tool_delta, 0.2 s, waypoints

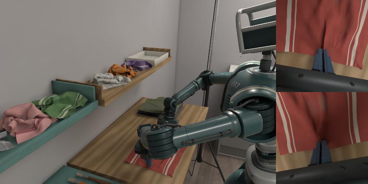R 162 688 1141, -12 96 -24, -90 0 43, 2. L 59 688 919, 10 97 24, 90 1 -43, 2. Base. Camera 1509, 0 33 94, 100 -1 0

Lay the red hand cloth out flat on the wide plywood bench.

R506513460500500501498 L510499461499500500498 B500500500
